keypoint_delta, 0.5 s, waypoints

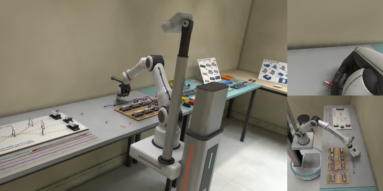R -125 768 2180, -18 98 -1, -3 1 100, 0, tips 25 54 154, 27 76 156, 9 62 99, -14 58 88, -30 57 80. Base. Camera 785, 4 31 95, 99 -12 0

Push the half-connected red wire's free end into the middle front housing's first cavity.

R501494499500501500500501500t501506497i500495498m500500494r500501495l501501496
